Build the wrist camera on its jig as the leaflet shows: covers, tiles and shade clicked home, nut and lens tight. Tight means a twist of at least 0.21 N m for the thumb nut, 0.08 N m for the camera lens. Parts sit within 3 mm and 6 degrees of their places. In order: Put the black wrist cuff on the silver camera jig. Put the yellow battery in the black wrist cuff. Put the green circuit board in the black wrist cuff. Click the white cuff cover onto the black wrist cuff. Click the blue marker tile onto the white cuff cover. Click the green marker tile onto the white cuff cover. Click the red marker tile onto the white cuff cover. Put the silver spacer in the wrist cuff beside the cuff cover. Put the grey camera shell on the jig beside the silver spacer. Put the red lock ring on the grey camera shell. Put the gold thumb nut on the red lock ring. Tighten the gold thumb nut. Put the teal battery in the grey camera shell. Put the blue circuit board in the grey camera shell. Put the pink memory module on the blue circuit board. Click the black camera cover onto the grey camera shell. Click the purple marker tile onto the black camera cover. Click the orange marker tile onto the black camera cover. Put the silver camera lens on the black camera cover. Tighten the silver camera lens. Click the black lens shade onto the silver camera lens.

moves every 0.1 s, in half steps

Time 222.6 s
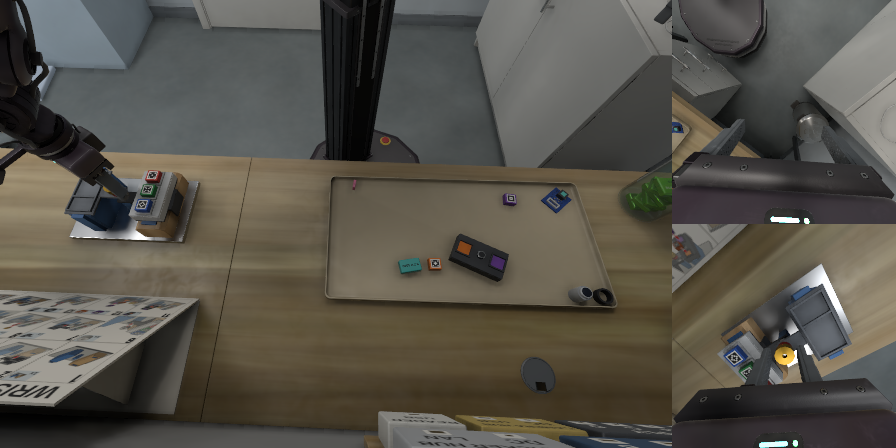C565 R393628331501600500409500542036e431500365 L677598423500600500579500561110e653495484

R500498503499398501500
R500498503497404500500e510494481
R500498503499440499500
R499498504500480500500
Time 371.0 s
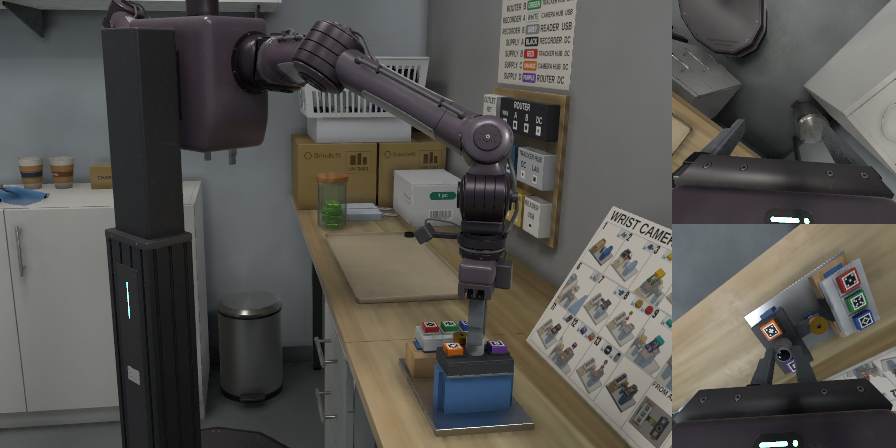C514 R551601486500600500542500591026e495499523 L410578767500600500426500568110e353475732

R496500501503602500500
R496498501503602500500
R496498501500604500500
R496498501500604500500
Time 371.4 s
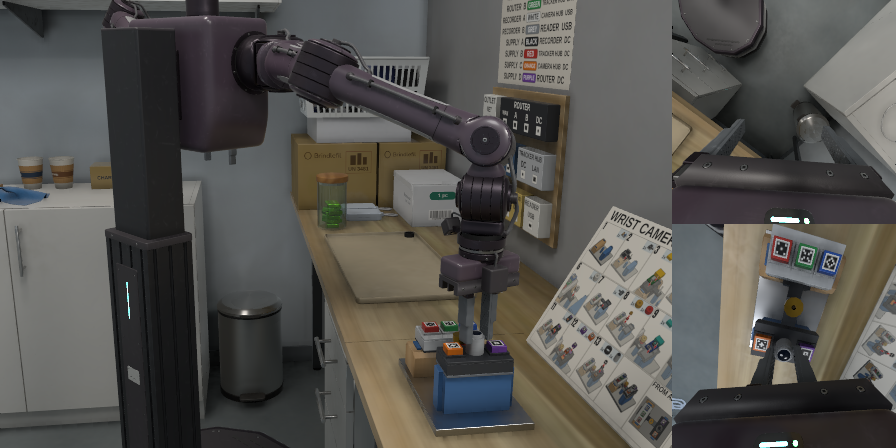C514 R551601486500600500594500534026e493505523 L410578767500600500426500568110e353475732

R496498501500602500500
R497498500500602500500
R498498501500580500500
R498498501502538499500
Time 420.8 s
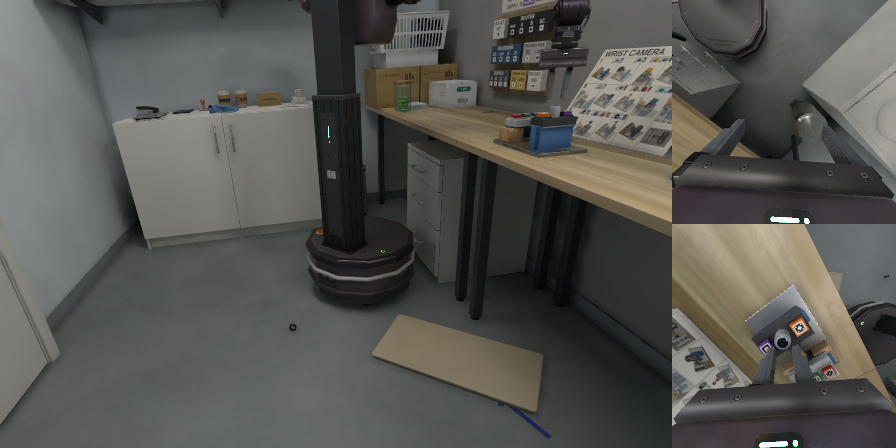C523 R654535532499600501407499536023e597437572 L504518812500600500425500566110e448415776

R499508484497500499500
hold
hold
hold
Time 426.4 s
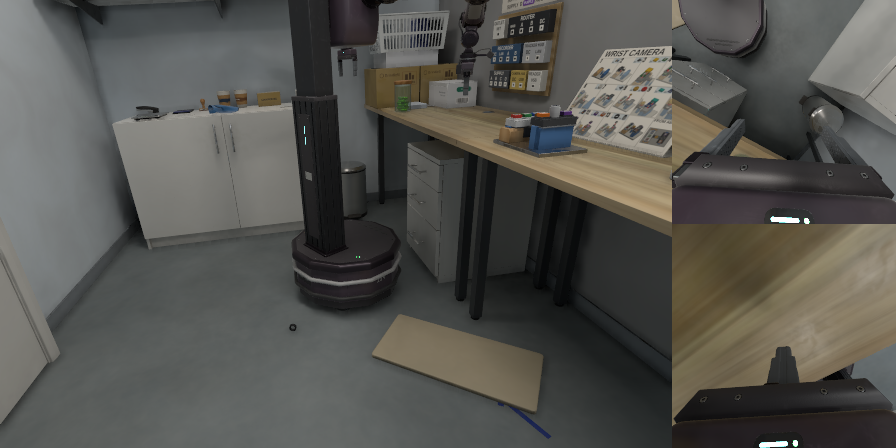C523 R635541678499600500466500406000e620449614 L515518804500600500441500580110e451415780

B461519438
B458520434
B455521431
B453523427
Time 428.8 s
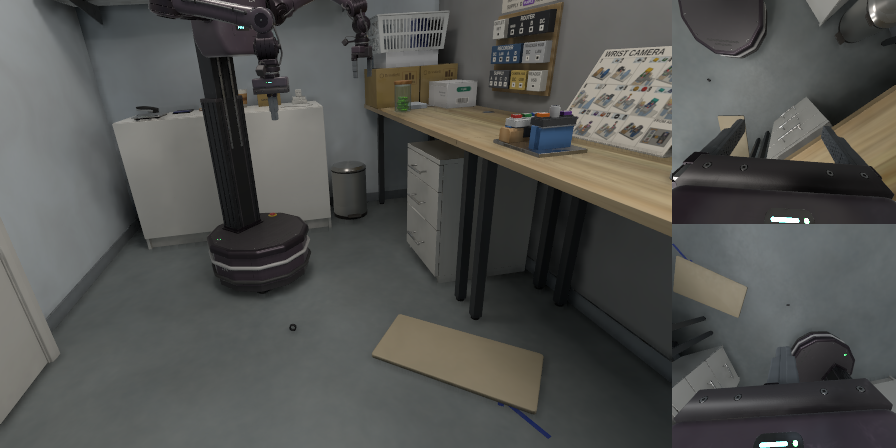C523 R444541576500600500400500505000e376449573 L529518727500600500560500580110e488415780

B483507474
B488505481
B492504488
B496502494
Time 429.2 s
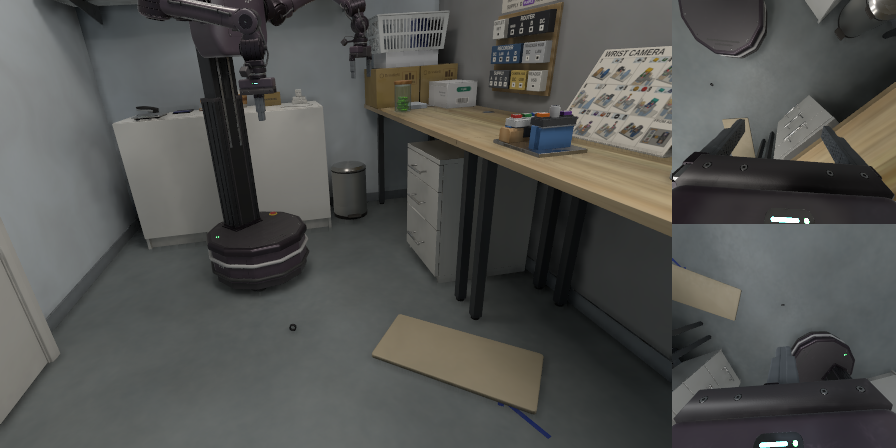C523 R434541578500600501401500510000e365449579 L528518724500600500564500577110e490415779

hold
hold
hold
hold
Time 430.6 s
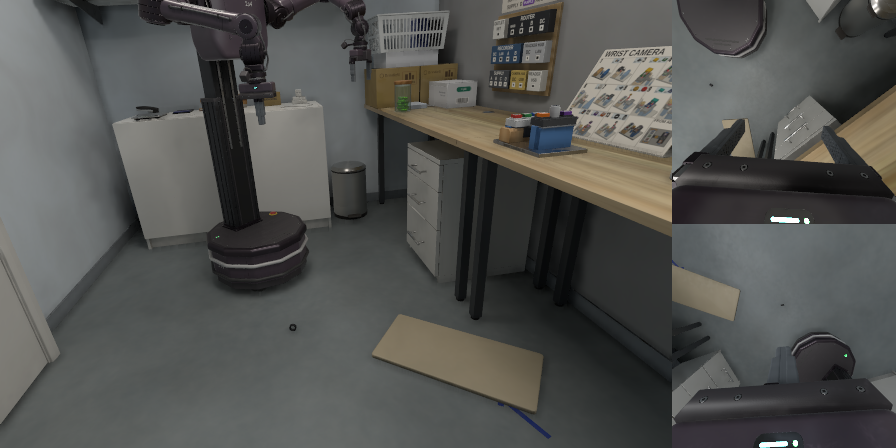C523 R434545578500600501401500510000e364453579 L528522724500600500564500577110e489419779

R498536501e506538501 L498534501e504534495
R498540501e506540501 L498540501e504538492
R497546499e506544501 L498546501e504540492
R497552499e506548501 L497550502e506544491
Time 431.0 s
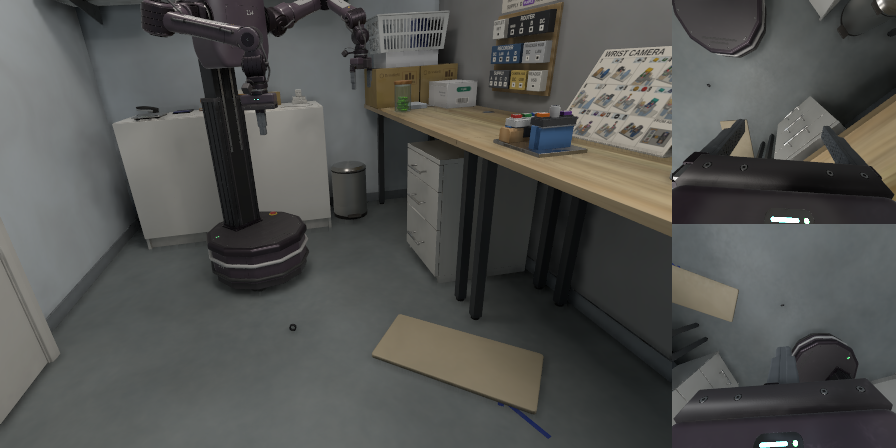C523 R434555578500600501401500510000e365462579 L528531724500600500564500577110e490428779

R498546501e506546501 L496546501e505542494
R497536502e504540499 L497536499e504538495
R498534501e504538499 L498532501e501536494
R497540499e504542499 L498538501e503538493
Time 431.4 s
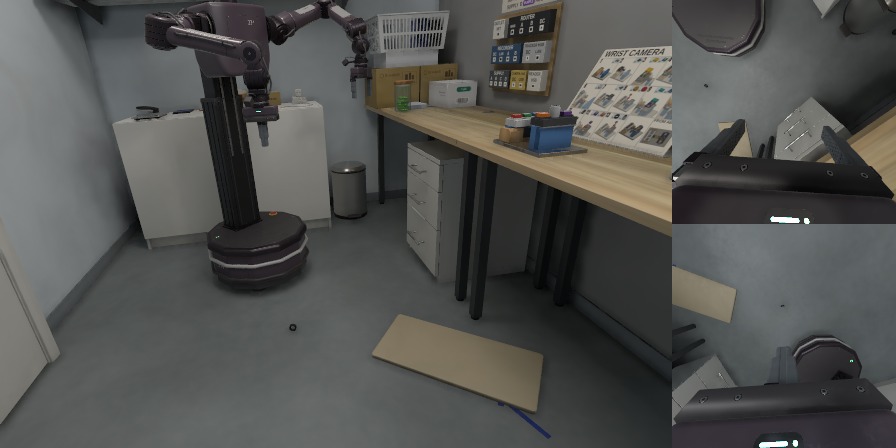C523 R434563578500600500401500510000e365471579 L528539724500600500564500577110e490437779

R497542499e506544501 L498542501e503540493
R497542499e504544499 L498540501e503542493
R498544501e506546501 L498544501e504544495
R498542501e506544501 L496542501e504540495
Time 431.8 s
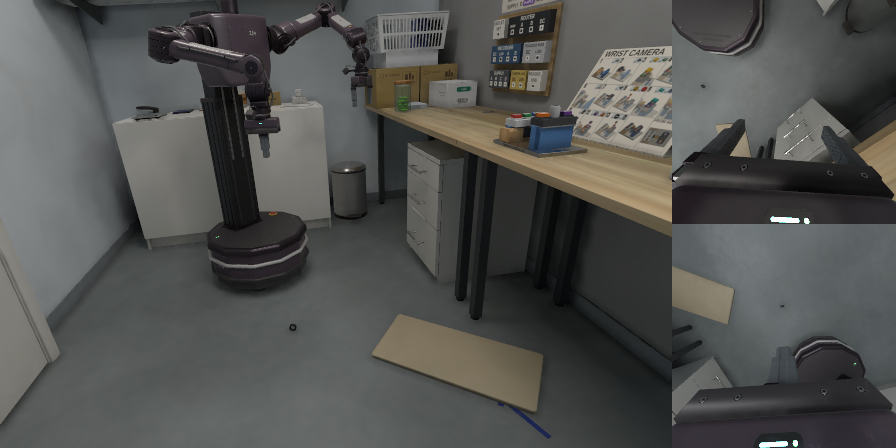C523 R434574578500600501401500510000e365481579 L528550724500600500564500577110e490446779

R498538501e504540499 L496538501e503536493
R498538501e503542501 L498538501e503538493
R497540499e503544501 L498538501e504540495
R497536499e503540501 L498534501e502536496
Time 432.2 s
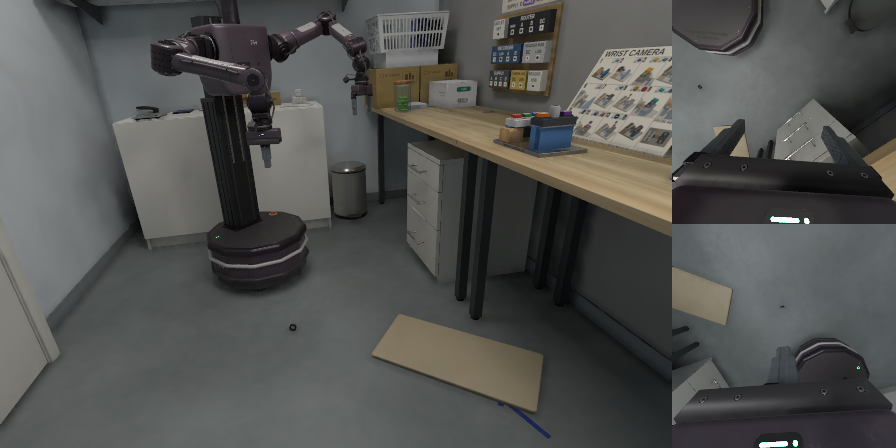C523 R434583578500600501401500510000e365490579 L528559724500600500564500577110e490455779

R498538501e504538499 L498536501e503536493
R498540501e504540499 L498538501e503540493
R498542501e504544499 L497542499e504542495
R498540501e503544501 L497540499e504540495
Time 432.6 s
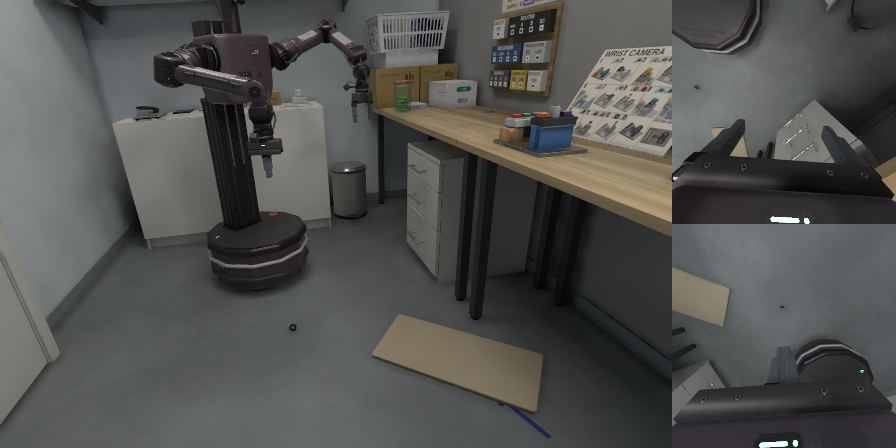C523 R434592578500600501401500510000e365499579 L528568724500600500564500577110e490464779

R497538499e503542501 L497538502e504538495
R497534499e504538499 L498532501e502534496
R498534501e504536499 L498534501e501534494
R498540501e504542499 L498540501e503538493
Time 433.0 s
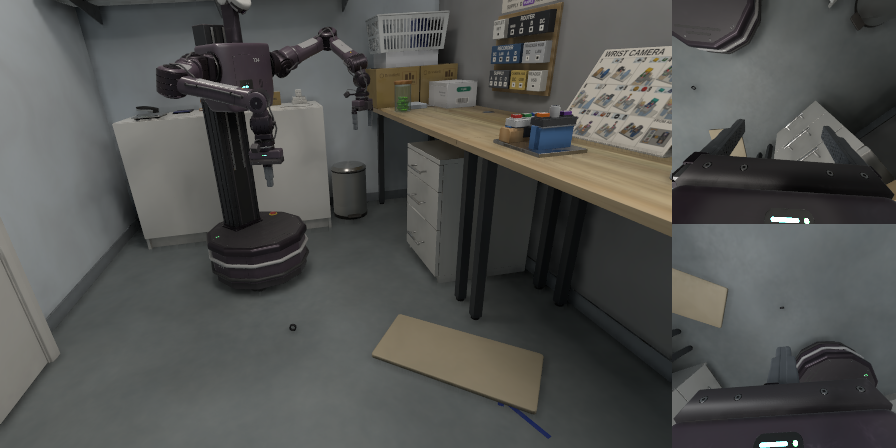C523 R434600578500600500401500510000e365507579 L528577724500600500564500577110e490472779

R498540501e504544499 L498540501e502542496
R500540500e504544499 L498538501e502542496
R498542501e504544499 L497540499e502542496
R497546499e506546501 L496546501e504542495
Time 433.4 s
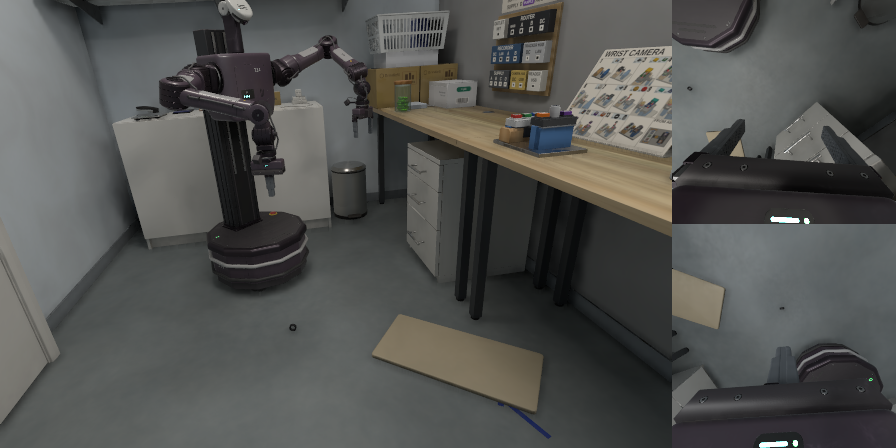C523 R434610578500600501401500510000e365517579 L528586724500600500564500577110e490482779

R497542499e503542501 L498542501e504540495
R498540501e504542499 L498538501e504538495
R498534501e503540501 L498534501e502536496
R498534501e504538499 L498534501e501536494
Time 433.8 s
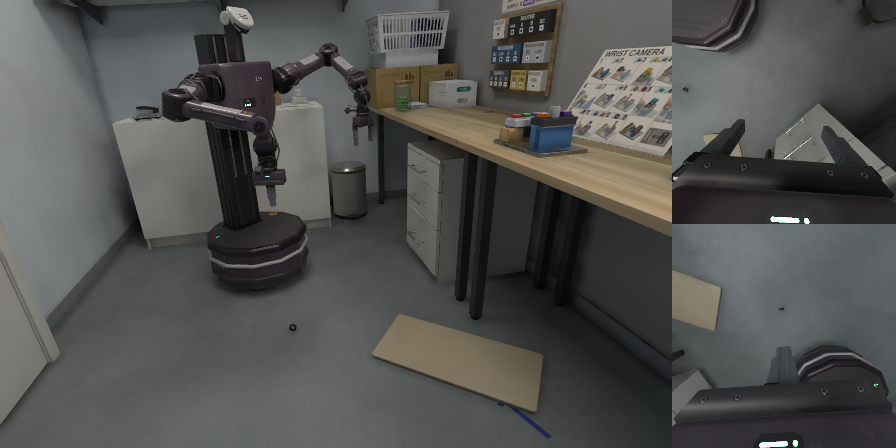C523 R434618578500600501401500510000e365526580 L528595724500600500564500577110e490491779

R500538500e504540499 L498536501e501538494
R500544500e506546501 L498542501e504542495
R497540499e503542501 L498538501e504538495
R498536501e503538501 L498534501e502536496
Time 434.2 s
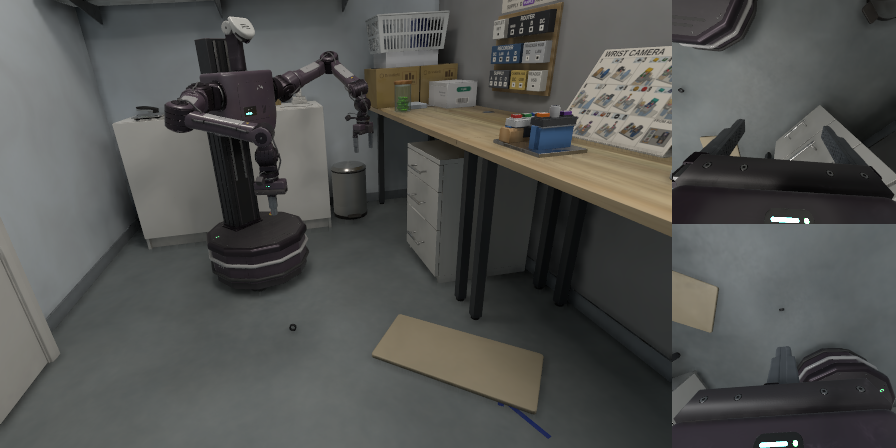C523 R434626578500600501401500510000e365534580 L528603724500600500564500577110e490500779

R498534501e503538501 L497534499e501536494
R498538501e503540501 L497538499e501540494
R497540499e503542501 L498538501e502542496
R499534498e503540501 L498534501e501538497
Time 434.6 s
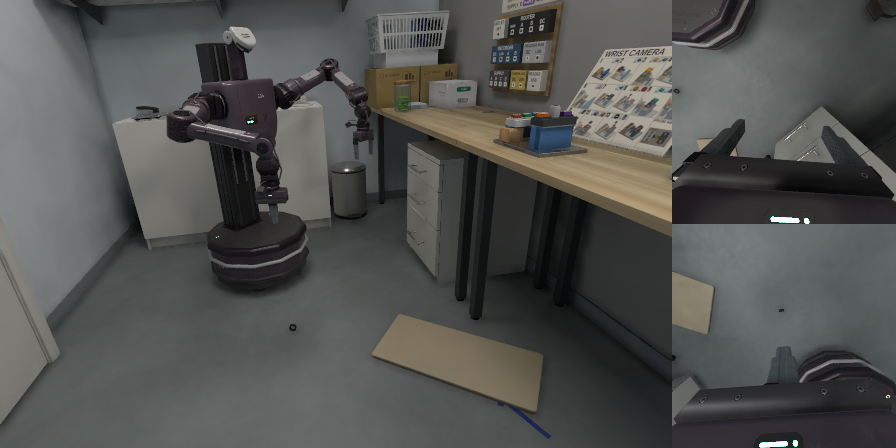C523 R434636578500600501401500510000e365543579 L528612724500600500564500577110e490509779

R500526500e503536501 L498528501e501534497
R498520501e503528501 L498520501e501526497
R498514501e503518501 L498514501e502516496
R498510501 L498508501
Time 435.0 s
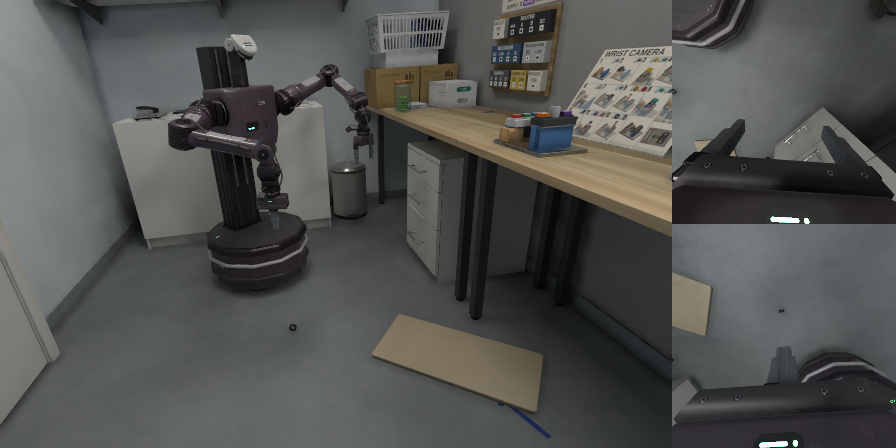C523 R434641578500600501401500510000e364549579 L528617724500600500564500577110e489515779

R500504500
hold
hold
hold
R498504501 L498502501
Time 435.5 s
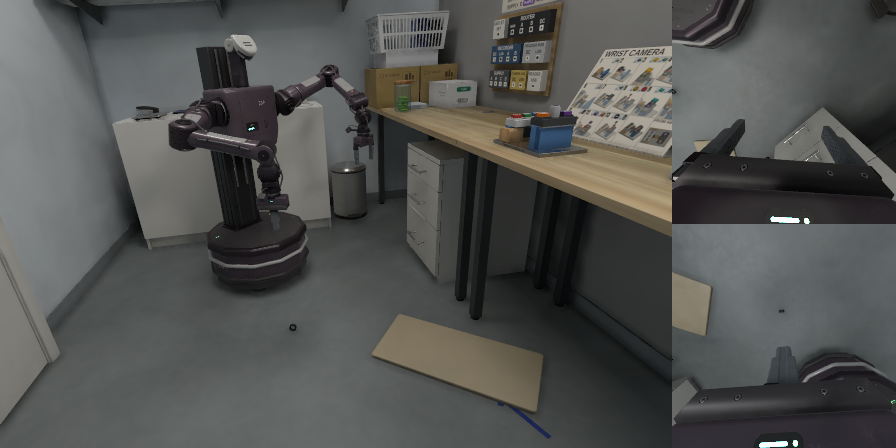C523 R434641578500600501401500510000e365549579 L528618724500600500564500577110e490515779

R498510501e503512501 L498508501e502510496
R497516499e503520501 L498516501e502518496
R497522499e503526501 L498524501e502526496
R500530500e503532501 L497528499e501530494
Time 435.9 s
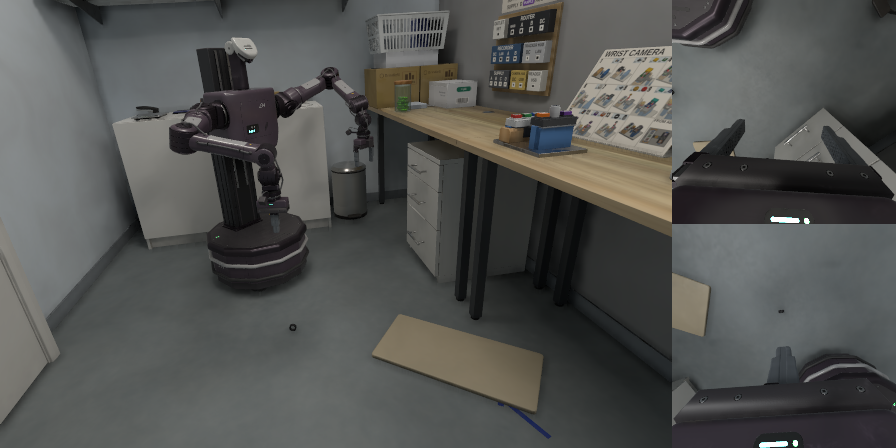C523 R434645578500600500401500510000e364553579 L528621724500600500564500577110e490519779

R500538500e504540499 L498536501e501538494
R500544500e503546501 L498542501e502542496
R498548501e504546502 L498548501e505544494
R498546501e506542501 L498548501e505540494
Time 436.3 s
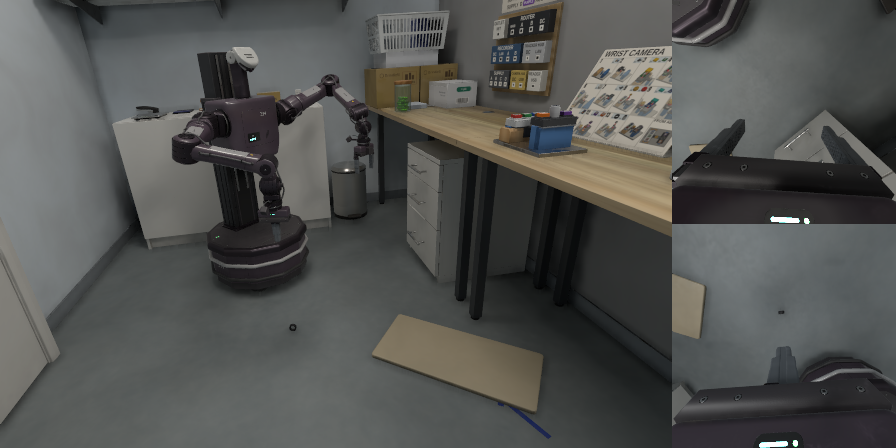C523 R434655578500600501401500510000e365562579 L528631724500600500564500577110e490528779

R498542501e503540501 L498542501e504538495
R498538501e503540501 L500536500e502536496
R498538501e503540501 L499536498e502536496
R499536498e503538501 L497536499e502536496
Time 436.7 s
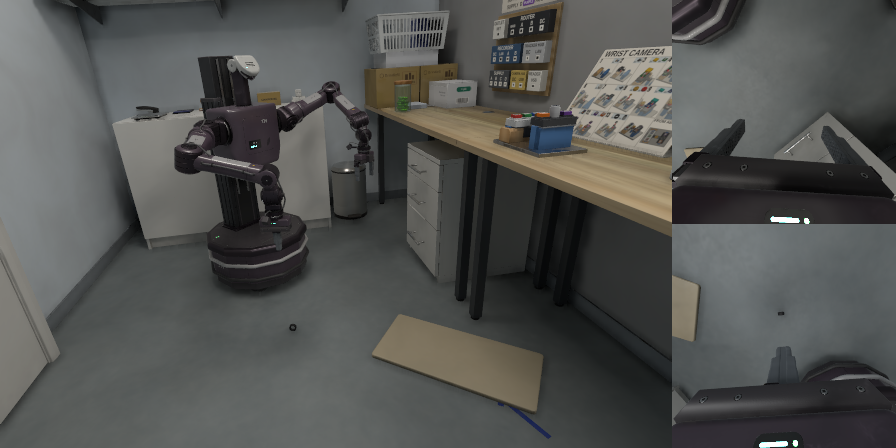C523 R434664578500600500401500510000e365571579 L528640724500600500564500577110e490536779

R499536498e503538501 L498534501e502536496
R498534501e503538501 L498534501e502536496
R498536501e503538501 L500534500e502536496
R498536501e503538501 L500534500e502536496
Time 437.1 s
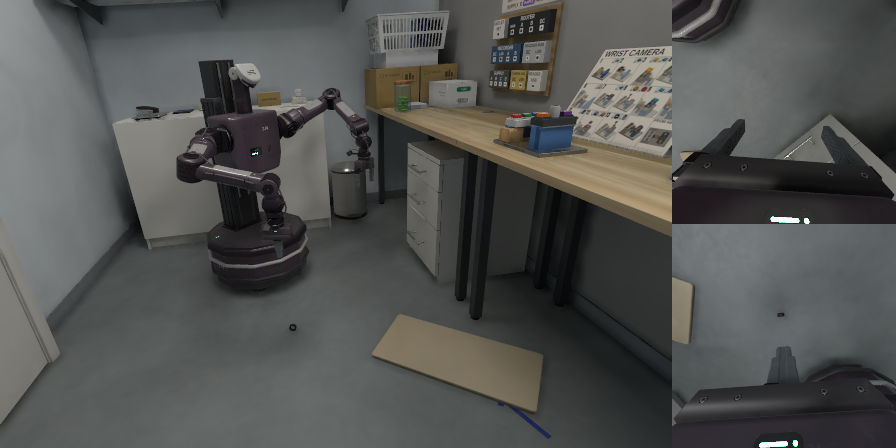C523 R434672578500600501401500510000e365579580 L528648724500600500564500577110e490544779

R500536500e503538501 L498536501e502536496
R500536500e503538501 L498536501e502536496
R498536501e503538501 L498536501e502536496
R498534501e503536501 L498534501e501534497
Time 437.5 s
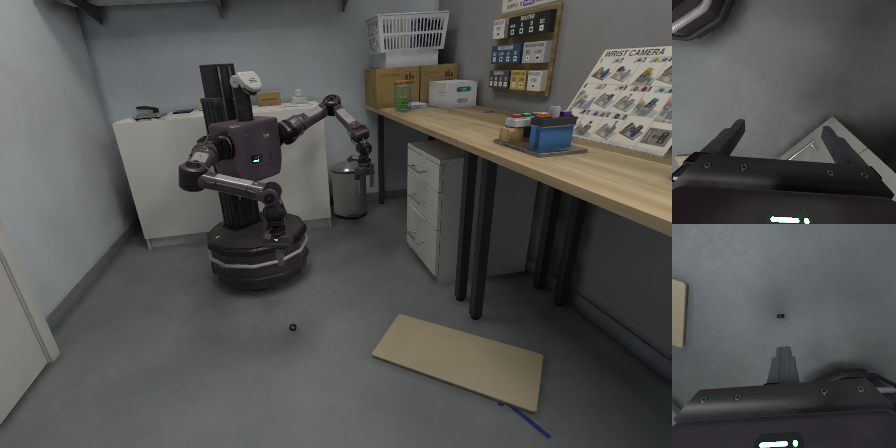C523 R434680578500600501401500510000e365587580 L528657724500600500564500577110e490552779

R500534500e503538501 L498534501e501536497
R500540500e503542501 L500538500e502538496
R498540501e503542501 L500538500e502538496
R498538501e503540501 L498536501e502538496
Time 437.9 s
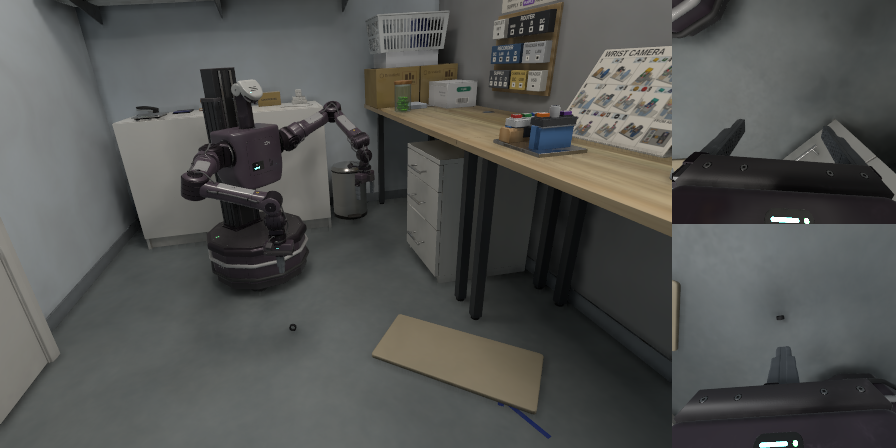C523 R434689578500600501401500510000e365596580 L528665724500600500564500577110e490561779

R500536500e503538501 L498536501e502538496
R500536500e503538501 L499536498e502538496
R500536500e503538501 L500534500e502538496
R498534501e503538501 L498534501e501536497
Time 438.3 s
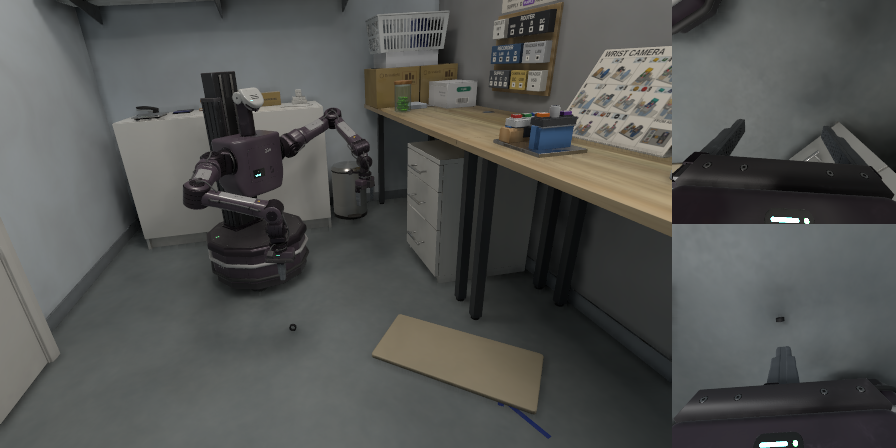C523 R434697578500600501401500510000e365604579 L528673724500600500564500577110e490569779

R498536501e503540501 L498536501e501536497
R499540498e503542501 L498538501e502538496
R499540498e503540501 L500538500e502538496
R500536500e503540501 L500538500e502538496
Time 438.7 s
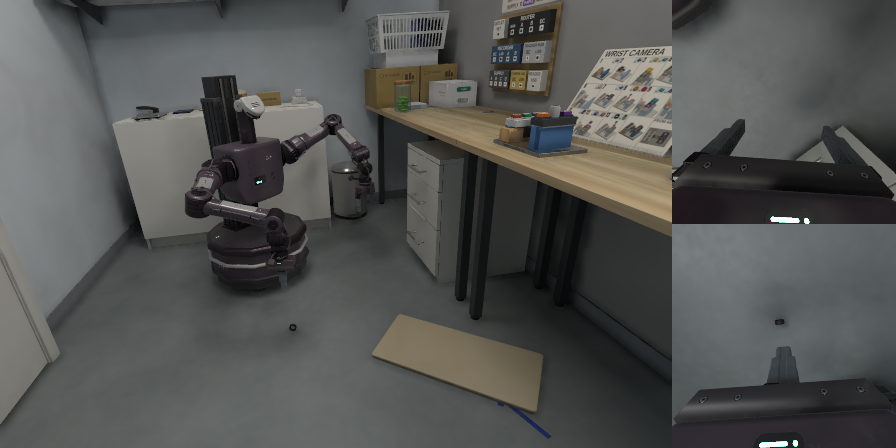C523 R434706578500600501401500510000e365612580 L528682724500600500564500577110e490578779

R500536500e503540501 L498538501e502538496
R498538501e503540501 L498536501e502538496
R498538501e503538501 L498536501e501538497
R500538500e503540501 L500536500e501540497
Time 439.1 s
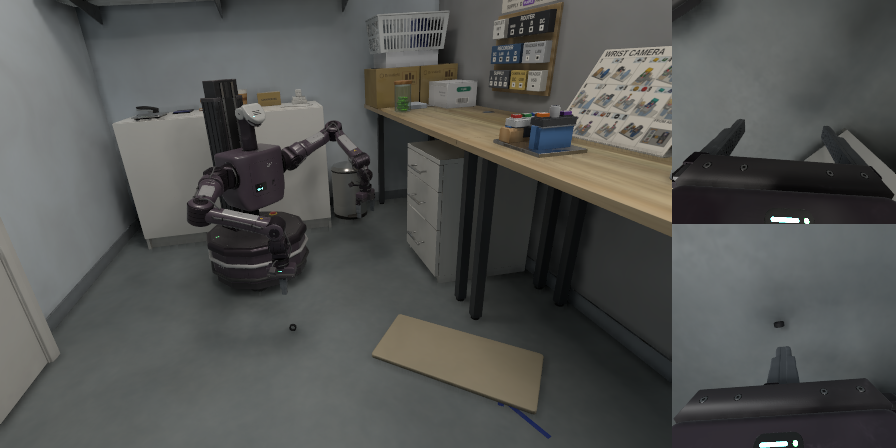C523 R434714578500600501401500510000e365621579 L527690724500600500564500577110e490586779

R500538500e503542501 L499538498e501542497
R500536500e500542500 L499534498e501542497
R500530500e500538500 L498528501e500538500
R500520500e500528500 L498520501e500526500
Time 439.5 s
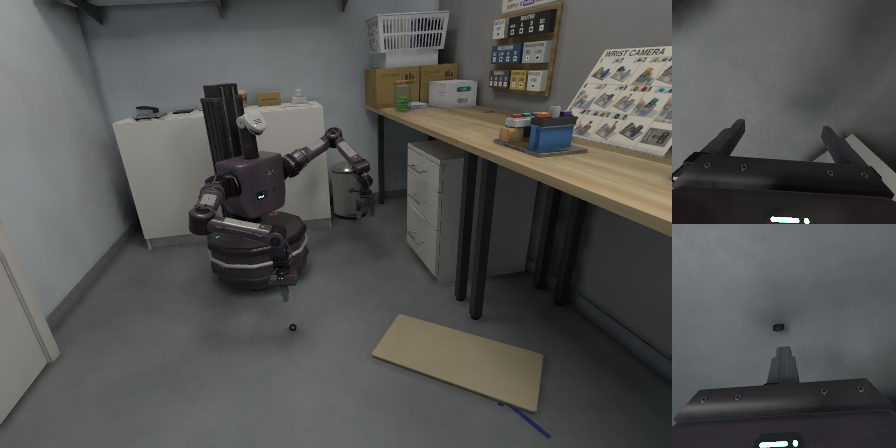C523 R434722578500600501401500510000e365630579 L528698724500600500564500577110e490595779

R500514500e502518499 L498514501e501516497
L498508501
hold
L500498500
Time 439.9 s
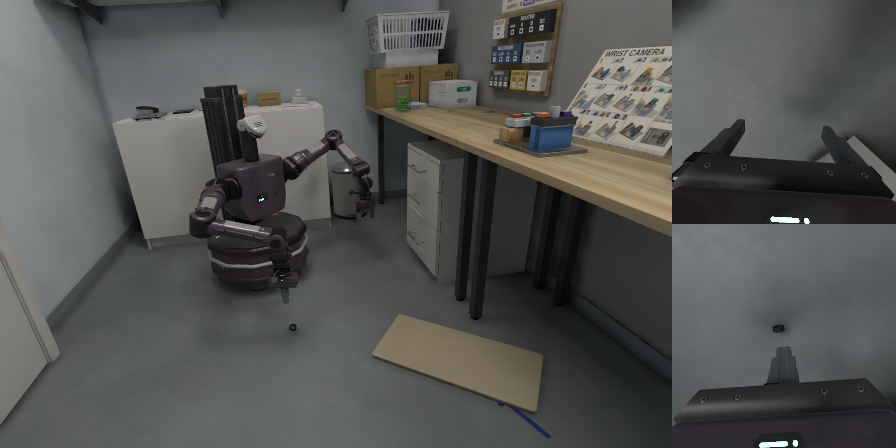C523 R434724578500600501401500510000e365632579 L527700724500600500564500577110e489597779

hold
hold
R501520504
R504538509
